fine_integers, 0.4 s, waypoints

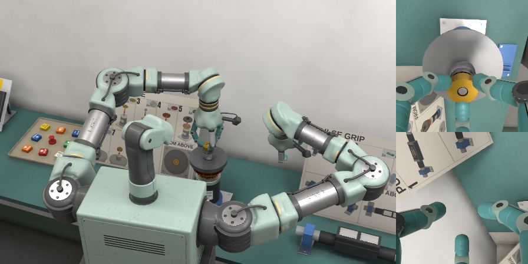R 493 -309 1099, 53 -10 -84, -30 91 -30, 43, tips 0 -29 147, 25 15 146, -25 14 147. L 495 -62 1067, 0 0 -100, -91 -42 0, 27, tips 0 21 146, 18 -11 146, -19 -10 145. Base. Camera -916 -350 2258, 76 17 -62, 22 -98 -1
49273,-30921,109947,-5108,25478,-2915,4259,0,-2945,14651,2534,1482,14648,-2524,1447,14662,49511,-6230,106662,-26427,16965,-34,2683,0,2144,14571,1787,-1148,14553,-1898,-1024,14539,0,0,0

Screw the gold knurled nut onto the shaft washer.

49269,-30966,109938,-5036,25460,-2874,4317,0,-2884,14604,2561,1507,14658,-2513,1426,14625,49511,-6230,106662,-19558,24583,-18,1284,0,1006,14085,611,-88,13874,-577,-135,13855,-27,27,0
